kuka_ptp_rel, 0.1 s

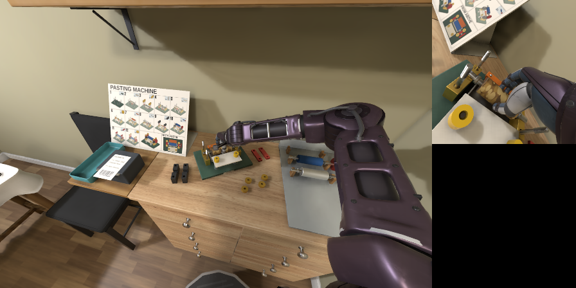R joints 101 37 -122 99 46 -42 79, 592 -113 66, 12 3 -99, 98 18 12, 28, tips 12 18 105, 20 59 105, 4 58 105, -8 34 48, -18 34 44. Torso joints 697. Base. Camera 134 -16 524, 72 -12 -68, -16 -99 0

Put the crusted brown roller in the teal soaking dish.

PTP_REL {A1 0.15, A2 -0.33, A3 0.03, A4 -0.64, A5 0.70, A6 0.22, A7 -0.55}
GRIP(13.2)
